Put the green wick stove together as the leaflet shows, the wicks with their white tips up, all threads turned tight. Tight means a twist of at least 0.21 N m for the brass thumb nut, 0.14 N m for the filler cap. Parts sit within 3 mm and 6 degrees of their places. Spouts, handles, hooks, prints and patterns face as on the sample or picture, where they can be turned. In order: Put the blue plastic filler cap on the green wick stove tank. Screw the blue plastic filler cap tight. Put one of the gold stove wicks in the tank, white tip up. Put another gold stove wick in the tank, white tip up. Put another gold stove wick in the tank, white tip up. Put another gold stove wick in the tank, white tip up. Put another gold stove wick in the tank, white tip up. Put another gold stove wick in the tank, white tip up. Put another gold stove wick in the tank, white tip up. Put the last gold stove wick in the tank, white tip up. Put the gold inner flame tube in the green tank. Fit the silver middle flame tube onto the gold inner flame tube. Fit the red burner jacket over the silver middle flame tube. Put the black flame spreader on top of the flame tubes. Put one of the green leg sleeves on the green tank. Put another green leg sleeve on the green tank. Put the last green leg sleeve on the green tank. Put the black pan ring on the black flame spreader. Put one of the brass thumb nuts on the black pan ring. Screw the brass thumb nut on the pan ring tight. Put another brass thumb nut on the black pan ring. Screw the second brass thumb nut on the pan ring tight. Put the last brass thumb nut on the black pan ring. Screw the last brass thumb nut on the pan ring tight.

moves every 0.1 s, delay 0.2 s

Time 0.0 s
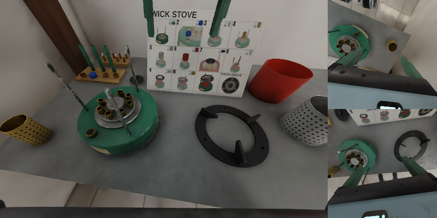C549 R508518315500600499600500499110e572492282 L416519285499600500400499502110e371487228

hold
R500498500 L500498500
R500494499e499501503 L500494499e500495500
R500488499e498499505 L500488499e499489499
R500482499e497493504 L500483499e500483499
R500478500501500500500e496489502 L500479499e501479498
R500475500e494486500 L500475500501500500500e502477498
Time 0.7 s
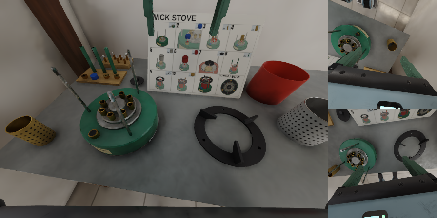C549 R508518316500600500600500499110e571495284 L416519286499600500400499502110e371488229

R500475500e494483499 L500474500e503477498
R500477500e496482497 L500477500e502478499
R500480500e497481497 L500480500e502479499
R500482500e498481497 L500482501e501480499
R500481500e498480496 L500481500e501479499
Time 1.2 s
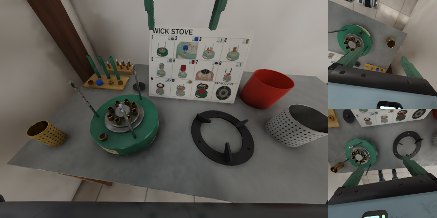C549 R508517319500600500600500499110e569499287 L416517289499600501400499502110e372488231

R500479500e498479496 L500479500e502479499
R500478500e497479496 L500479500e502479499
R500479500e497479496 L500479500e502479499
R500481500e498480497 L500480500e502479498
R500481500e498480497 L500481500e501480499
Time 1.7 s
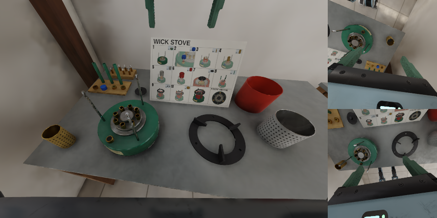C549 R508516322500600500600500499110e568499288 L416517292499600501400499502110e373488233

R500480500e498480497 L500480500e501479499
R500479500e498479496 L500479500e502478498
R500480500e498479496 L500480500e502479498
R500480500e498480496 L500480500e502479499
R500481500e498481497 L500481501e501479499
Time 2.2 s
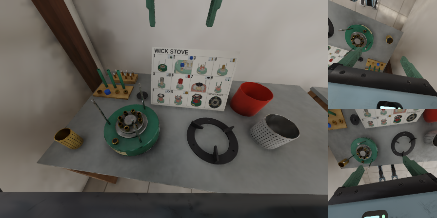C549 R508517325500600500600500499110e567499289 L416517295499600501400499502110e374488235

R500483501e499481497 L500483501e501478498
R500487501e500483498 L500487501e500479498
R500493501e500489499 L500492501499500500500e500485500
R500499501499500500500 Le500494502
L500501501
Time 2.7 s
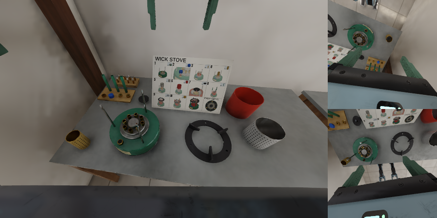C549 R508520330500600500600500499110e566500292 L416520300499600501400499502110e374488239

hold
hold
R500498500
hold
L499499500
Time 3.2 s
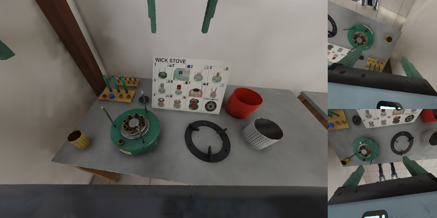C549 R508521330500600499600500499110e566501293 L416522301499600500400499502110e374488240

L497499500500499500500
L494499500501498500500
L490500499501497499500e496502493
L487500499501496499500e495503490
L483501499502495498500e493505489
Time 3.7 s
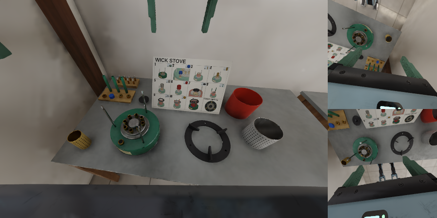C549 R508521330500600499600500499110e566500293 L414521301500600501400500500110e374488239

L480502499502494498500e492508488
L478502498502494498500e491508487
L476504497502493498500e490510486
L474505497503492497500e489512484
L472508496502492496500e488515484
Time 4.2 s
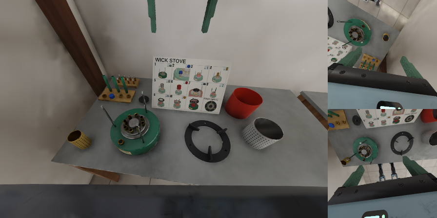C549 R508521330500600499600500499110e566501293 L404523300503600504401504490110e370492233

L471509496502492496500e488517485
L471513496502492496500e488519485
L471516496501492495500e488521486
L472518496501493495500e488523487
L474521497501493494500e488525489
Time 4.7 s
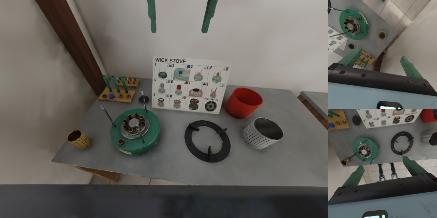C549 R508521330500600499600500499110e566501293 L388528298510599509404513475110e363500225

L477524499501494494500e489526492
L480527500500495494500e490527495
L485530502499496494500
L489531504499497494500
L493532507499498494500e492531504
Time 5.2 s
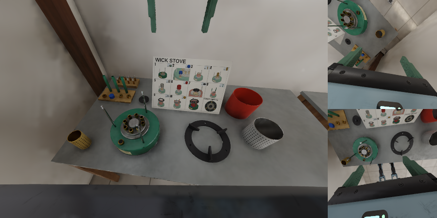C549 R508521330500600499600500499110e566500293 L376541297521597512410524464110e356515220

L497532509499499495500e493532509
L502533512499501496500e495529512
L507532514499503496500e497524515
L511530515498504497500e497523518
L514527517498504498500e500522522
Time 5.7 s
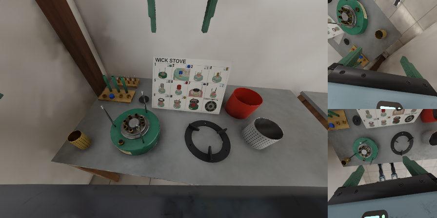C549 R508521330500600499600500499110e566500293 L374559302531595510413533463110e353531223

L517525519499505499500e500520524
L520524519499506500500e502517525
L521519519499507501500e503512526
L522516519499507502500e504506525
L522514519499507504500e506502528
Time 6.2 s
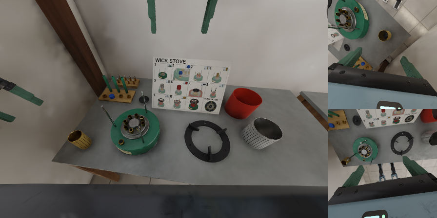C549 R508521331500600499600500499110e566501293 L384574312534594504411534471110e353543235

L521511518500507505500e507499527
L520510516500507505500e507499524
L519508515500507506500e508497524
L517505515500507506500e508494522
L515503513501506507500e508492520
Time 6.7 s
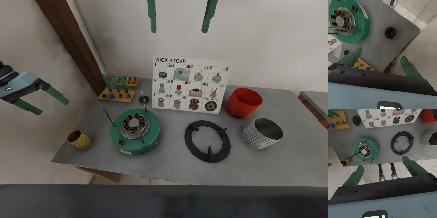C549 R508521330500600499600500499110e566500292 L395580322526596499405526483110e356544249

L512502512501506507500e508492518
L511500511501505507500e508491516
L509500510501505507500e508489515
L507500509501504507500e506490511
L505499508501503506500e506491510
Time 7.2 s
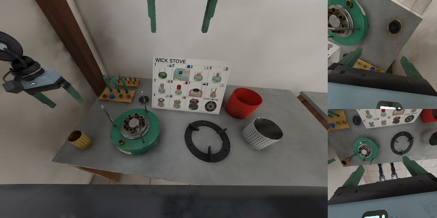C549 R508521331500600499600500499110e566501293 L402582329513599498401513494110e361540261

L504498506501503505500e505493508
L503497505501503504500e504493506
L502499504501502504500e504494506
L501498504501501503500e503495504
L501499502500501502500e503496504
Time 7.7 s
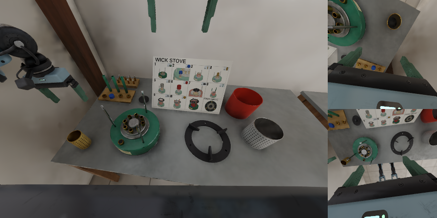C549 R508521330500600499600500499110e566500292 L405580332503600499400503501110e364535266

Le501497501
hold
L500500500
hold
hold
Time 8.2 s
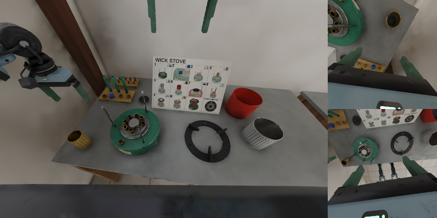C549 R508521330500600499600500499110e566500293 L405580333500600500400500502110e365533267

B500501499
B499504495
B498510487
B497517479
B496524472
B495528467
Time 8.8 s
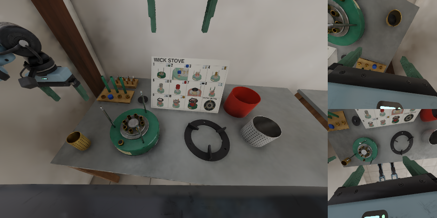C549 R508521330500600499600500499110e566500293 L405580333500600500400500502110e365533266

B494532463
B494534460
B494534459
B494533459
B495531462
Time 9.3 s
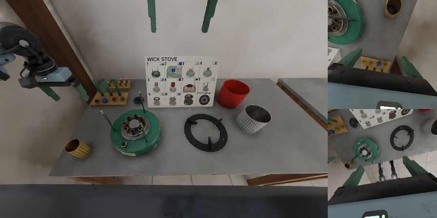C549 R508521330500600499600500499110e566500294 L405580333500600500400500502110e366533266

R501500500 B495528466
B496524471
B497519478
B498512485
B499505493
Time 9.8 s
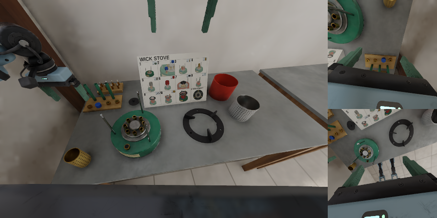C549 R508521330500600499600500499110e567500293 L405580333500600500400500502110e366533266

hold
hold
hold
hold
R503503500 L498505504501497500460
